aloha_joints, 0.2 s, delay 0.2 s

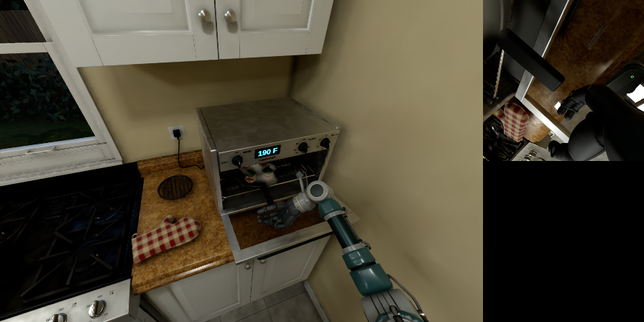R joints 15 35 -1 88 82 -90 95, 515 -195 1052, 8 99 -9, 15 -10 -98, 40, tips 15 19 124, 23 74 125, 6 74 125, -10 40 66, -21 39 59. Torso joints 881. Base. Head -14 37. Camera 137 -26 1616, 77 -19 -61, -25 -97 0
[0.259, 0.609, -0.013, 1.537, 1.427, -1.574, 1.658, 0.42, 0.015, 0.019, 0.124, 0.023, 0.074, 0.125, 0.006, 0.074, 0.125, -0.010, 0.040, 0.066, -0.021, 0.039, 0.059, 0.881, 0.000, 0.000, 0.000, -0.248, 0.651]

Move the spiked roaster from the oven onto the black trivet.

[0.315, 0.587, -0.031, 1.418, 1.510, -1.652, 1.601, 0.42, 0.015, 0.020, 0.124, 0.023, 0.074, 0.125, 0.006, 0.074, 0.125, -0.010, 0.040, 0.066, -0.021, 0.039, 0.059, 0.881, 0.000, 0.000, 0.000, -0.247, 0.651]
